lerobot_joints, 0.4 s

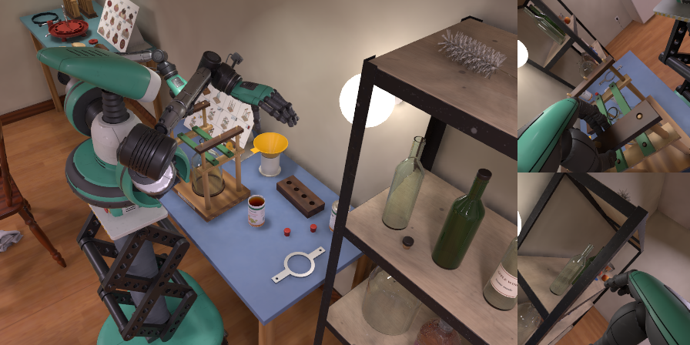R joints 27 142 21 129 -87 100 -85, 316 -358 1380, 22 -43 -88, 40 -78 48, 96, tips 15 -12 123, 21 106 124, 4 106 125, -13 107 122, -28 104 102. L joints 78 91 -70 126 122 -65 -57, 348 236 1085, 10 -3 -99, -9 99 -4, 27, tips 15 -26 124, 23 -69 125, 6 -69 125, -10 -43 56, -22 -42 50. Torso joints 325. Base. Camera -300 -1093 2045, 46 60 -66, 80 -60 1
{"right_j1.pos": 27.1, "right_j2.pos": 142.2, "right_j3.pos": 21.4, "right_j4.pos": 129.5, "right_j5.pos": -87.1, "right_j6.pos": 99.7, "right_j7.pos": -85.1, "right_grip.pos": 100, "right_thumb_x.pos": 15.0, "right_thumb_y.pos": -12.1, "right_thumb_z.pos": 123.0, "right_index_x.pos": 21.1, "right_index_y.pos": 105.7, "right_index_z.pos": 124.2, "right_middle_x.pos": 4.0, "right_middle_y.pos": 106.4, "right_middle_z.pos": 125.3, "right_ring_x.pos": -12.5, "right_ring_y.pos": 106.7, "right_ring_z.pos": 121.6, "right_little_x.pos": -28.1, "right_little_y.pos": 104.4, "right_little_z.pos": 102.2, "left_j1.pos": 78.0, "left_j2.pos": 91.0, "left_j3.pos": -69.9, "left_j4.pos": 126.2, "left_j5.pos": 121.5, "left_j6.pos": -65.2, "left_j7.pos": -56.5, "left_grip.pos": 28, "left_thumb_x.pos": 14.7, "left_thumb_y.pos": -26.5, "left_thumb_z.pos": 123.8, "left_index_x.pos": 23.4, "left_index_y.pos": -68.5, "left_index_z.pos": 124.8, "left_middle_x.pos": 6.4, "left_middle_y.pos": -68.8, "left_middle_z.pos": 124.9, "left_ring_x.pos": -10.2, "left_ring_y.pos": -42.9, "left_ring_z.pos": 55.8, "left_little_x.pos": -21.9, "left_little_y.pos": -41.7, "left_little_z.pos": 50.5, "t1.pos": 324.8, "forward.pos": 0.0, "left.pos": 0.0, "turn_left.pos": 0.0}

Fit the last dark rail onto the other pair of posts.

{"right_j1.pos": 27.1, "right_j2.pos": 142.2, "right_j3.pos": 21.4, "right_j4.pos": 129.5, "right_j5.pos": -87.1, "right_j6.pos": 99.7, "right_j7.pos": -85.1, "right_grip.pos": 100, "right_thumb_x.pos": 14.9, "right_thumb_y.pos": -12.0, "right_thumb_z.pos": 123.1, "right_index_x.pos": 21.1, "right_index_y.pos": 105.6, "right_index_z.pos": 124.3, "right_middle_x.pos": 3.9, "right_middle_y.pos": 106.3, "right_middle_z.pos": 125.3, "right_ring_x.pos": -12.6, "right_ring_y.pos": 106.7, "right_ring_z.pos": 121.6, "right_little_x.pos": -28.2, "right_little_y.pos": 104.3, "right_little_z.pos": 102.2, "left_j1.pos": 76.8, "left_j2.pos": 91.2, "left_j3.pos": -70.8, "left_j4.pos": 126.4, "left_j5.pos": 120.8, "left_j6.pos": -63.7, "left_j7.pos": -57.5, "left_grip.pos": 13, "left_thumb_x.pos": 15.3, "left_thumb_y.pos": -40.6, "left_thumb_z.pos": 119.8, "left_index_x.pos": 22.7, "left_index_y.pos": -61.3, "left_index_z.pos": 123.1, "left_middle_x.pos": 6.4, "left_middle_y.pos": -61.4, "left_middle_z.pos": 122.9, "left_ring_x.pos": -10.6, "left_ring_y.pos": -42.3, "left_ring_z.pos": 56.5, "left_little_x.pos": -21.5, "left_little_y.pos": -41.7, "left_little_z.pos": 50.4, "t1.pos": 324.8, "forward.pos": 0.0, "left.pos": 0.0, "turn_left.pos": 0.0}
